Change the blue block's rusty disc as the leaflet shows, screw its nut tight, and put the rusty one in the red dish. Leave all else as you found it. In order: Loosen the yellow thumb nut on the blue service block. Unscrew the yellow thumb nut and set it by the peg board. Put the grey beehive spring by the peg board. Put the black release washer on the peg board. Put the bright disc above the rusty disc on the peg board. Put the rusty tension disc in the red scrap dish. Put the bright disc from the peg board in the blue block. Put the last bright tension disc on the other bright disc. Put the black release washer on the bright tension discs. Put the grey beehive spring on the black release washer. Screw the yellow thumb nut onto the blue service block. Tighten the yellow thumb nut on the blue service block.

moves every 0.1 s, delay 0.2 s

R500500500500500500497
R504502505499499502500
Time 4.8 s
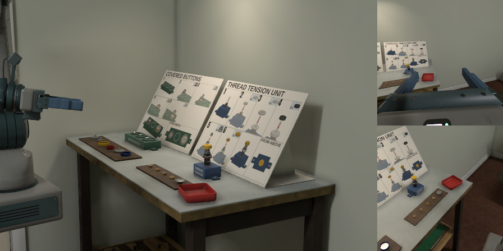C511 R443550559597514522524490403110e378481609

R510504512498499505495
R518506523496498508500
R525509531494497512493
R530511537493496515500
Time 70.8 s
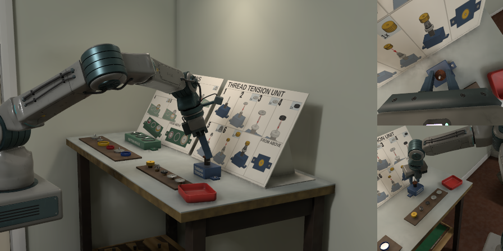C511 R521605653534594502504500400029e454531580

hold
R500500500
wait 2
R500492500
R500483500
R500477500
R500476499
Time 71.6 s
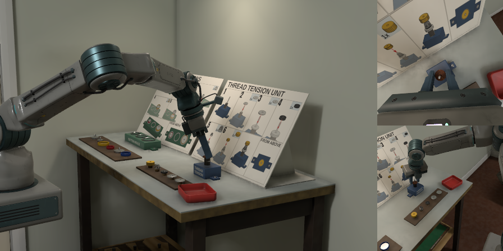C511 R521604653534594502504500400028e453530580

R499477497e494493499
R499479492499501500500
R497485480500503500500
R495493467500507500500
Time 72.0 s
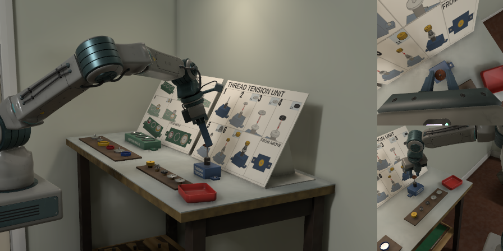C511 R521594652534594502504500400028e450526580

R493503457500510500500
R493510452500512501500e481498473
R492515450500512501500e481501472
R492517449500512500500e480501474
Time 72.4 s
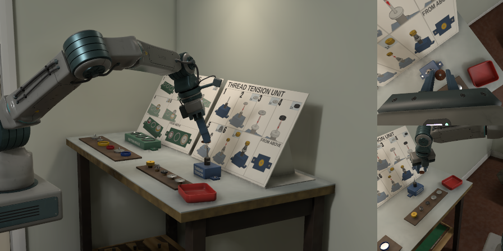C511 R519591640534594498495500400028e444522574

R492518450500512500500e480501477
R492518451500512501500e481502479
R493520455500509501500e484504480
R493520462499505500500e486506482
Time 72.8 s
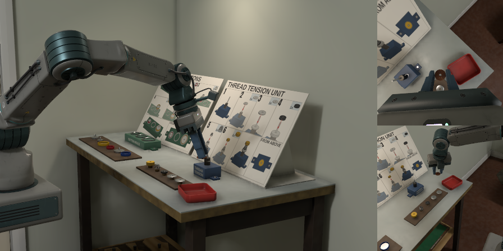C511 R515598618533594493477500403028e435523562

R496516473499502500500
R497511483
R499505492
hold
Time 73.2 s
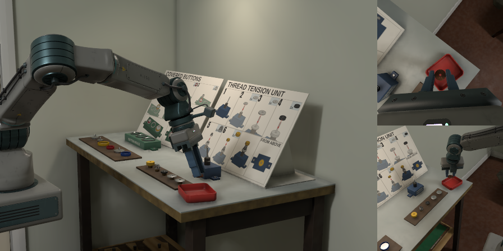C511 R512606601532594489468500405028e429525554

hold
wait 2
R500501501
R500503501
R500505500
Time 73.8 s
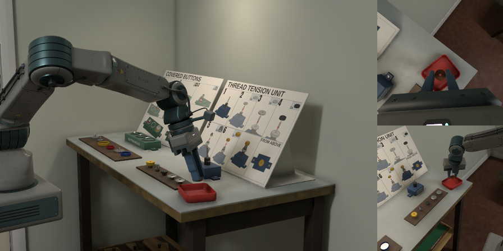C511 R512607600532594489468500405028e428525554

R499506500
R499506500
R499506500
R499506500
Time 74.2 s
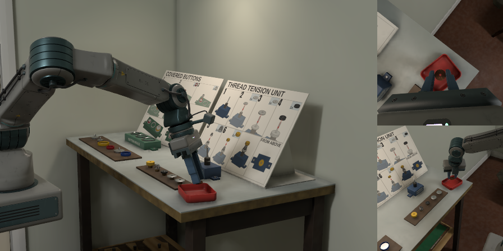C511 R512609600531594489468500405028e429526554

R500505500
R500505500
R500506500
R499506500
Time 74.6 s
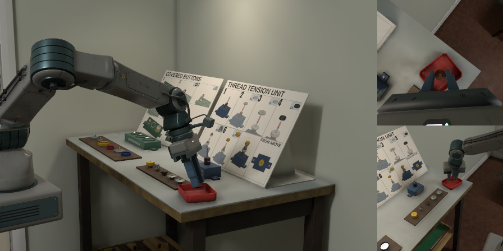C511 R512612600532594489468499405028e430527553

R499505500
R500505500
R500506500e502506497
R500506500
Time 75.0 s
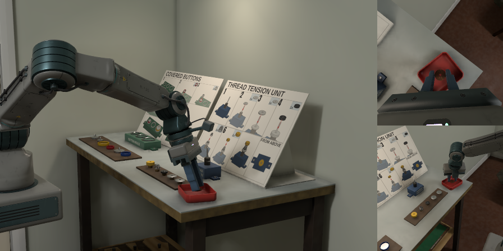C511 R512614600532594489468500405028e430528553

R500506500
R500505500
R500505500
R500506500
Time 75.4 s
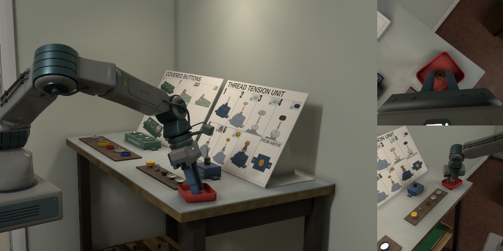C511 R512617600532594489468499405028e431530553

R500505501
R500500500
hold
hold
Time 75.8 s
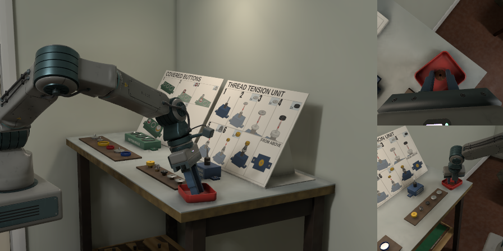C511 R512618600532594489468499405028e432530553

hold
hold
hold
R500500501500500500508
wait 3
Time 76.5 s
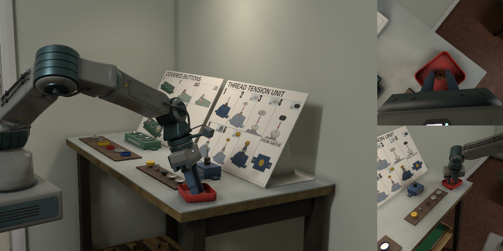C511 R512618600532594489468499405036e432530553

hold
R499494500
R499485500
R499476500
R500472501e491489501
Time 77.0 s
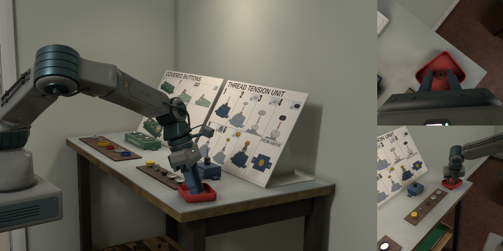C511 R512618600532594489468499405036e431530553

R496476510501498500500
R489485523501494500500
R483494536500490500500
R479500543500488500500e506495509
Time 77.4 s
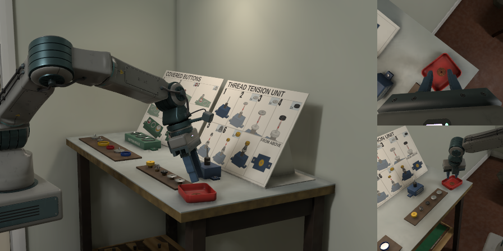C511 R511607602532594490469500405036e428525554

R479507542500490501500e511500509
R482512537501493501500
R487514528
R492512517
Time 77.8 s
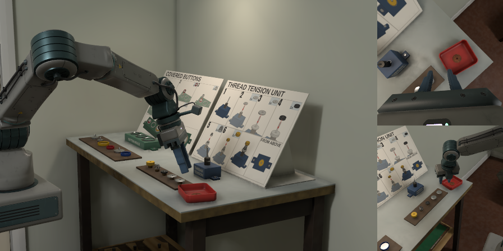C511 R502607620533594495485500401036e432522559

R496507508500499500500
R498503503
hold
hold
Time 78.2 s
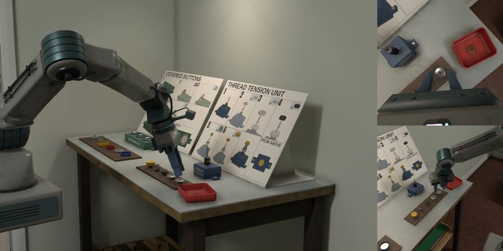C511 R499611627533594496487501401036e434523561

R502504499
R504509499
R504510500
R502508501
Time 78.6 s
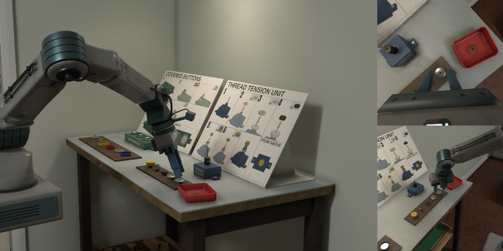C511 R499613626532595496487501401036e435523561

R501505500
R500503499
hold
hold
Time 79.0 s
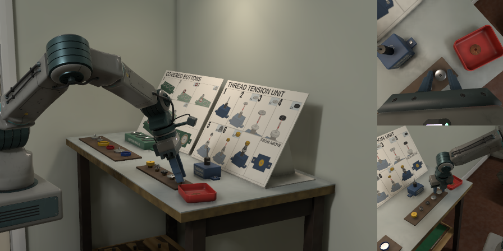C511 R500616627532595496487501401036e437525562

R500500500500500500497
hold
R500500500500500500497
hold
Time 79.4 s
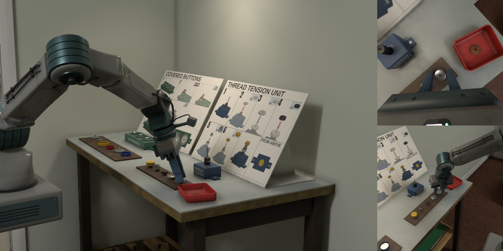C511 R500616626533595496487501401033e437525562

R500499500500500500497
Re501503498
R500500500500500500497
hold
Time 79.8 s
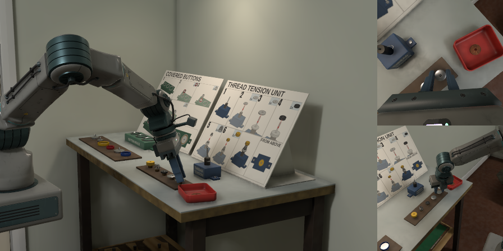C511 R500616626533595496487501401029e437525561

hold
hold
R500491500
R501482501
R503474505500499500500
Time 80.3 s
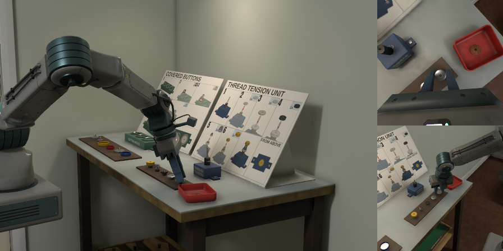C511 R500616626532595497487501401028e437526561

R506470510500497500500e497492506
R511467519499494499500e502494509
R516466526500492499500
R520468533500491499500
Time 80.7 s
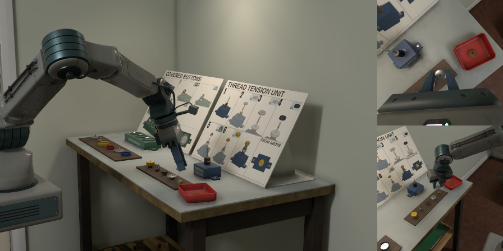C511 R502604629533595498490501400028e435521564

R522474535500491499500
R522487536500494499500e524506525
R521499532e525509525
R516504524e519508521
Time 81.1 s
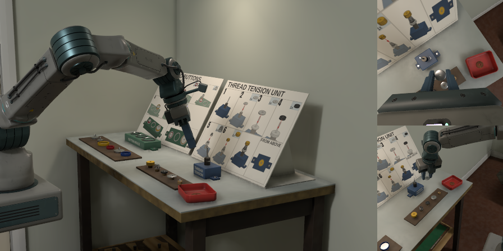C511 R511592644534594502503500400028e443521573

R510504516
R504502508
R501500502500500500500
hold
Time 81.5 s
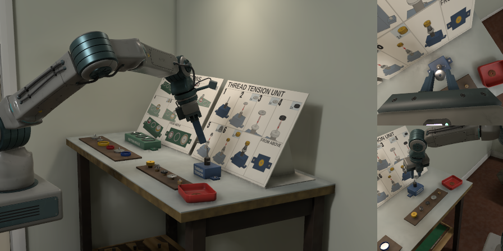C511 R516593652534594502504500400028e448524579

R500500500
hold
R502501500
R505501500
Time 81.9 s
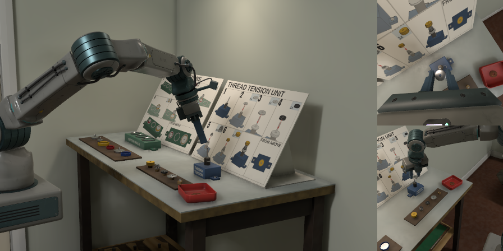C511 R517593653534594502504500400028e449524580

R506501500
R505502500
R505503500
R505503500
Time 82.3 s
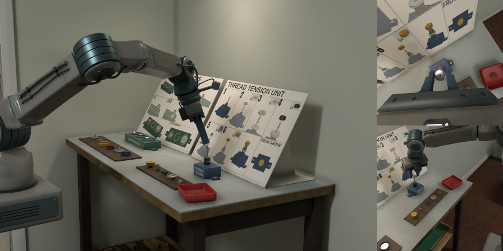C511 R519594653534594502504500400028e449524580

R505503500
R503504500
R501505501
R500505501
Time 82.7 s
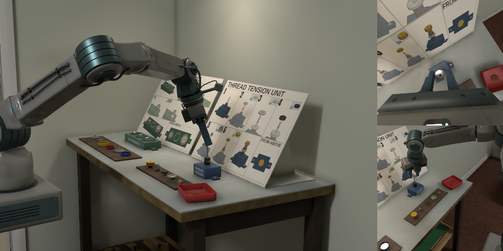C511 R521596653534594502504500400028e451526581

R500505500
R500506499
R500506500
R500506500
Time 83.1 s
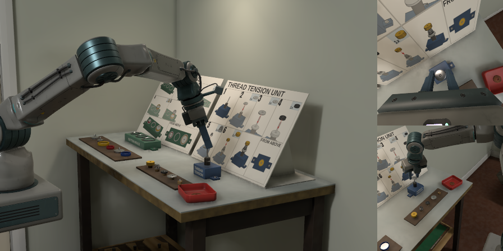C511 R521598653534594502504500400028e451526581

R500505500
R500505500
R500506500
R500506500e503505498
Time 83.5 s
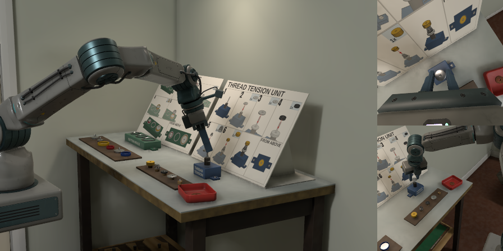C511 R521600653534594502504500400028e452527581

R500506500
R500506500
R499506500
R499505500
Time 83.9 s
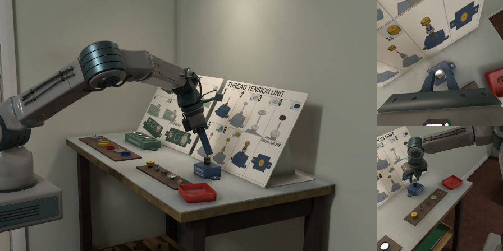C511 R521603653534594502504500400028e453529581

R500505500
R500504500
hold
R500500500
